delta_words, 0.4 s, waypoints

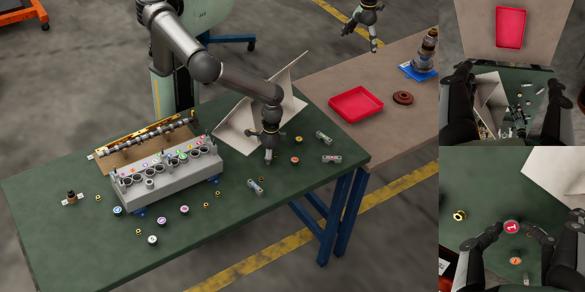R 188 1414 1320, 1 100 1, 11 -1 99, 27, tips 0 -24 145, 23 98 133, 0 20 147, -23 98 133. L 551 1118 1672, 0 100 -1, 53 -1 -85, 126, tips 0 76 145, 23 -74 147, 0 -74 147, -23 -74 147. Base. Camera 1438, 0 72 70, 100 0 0

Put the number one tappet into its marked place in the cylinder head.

R left 10 up 40 near 10 tipaway 0 close 17t500513495i500495505m500480491r500495505 L right 0 tipaway 0 B500500500
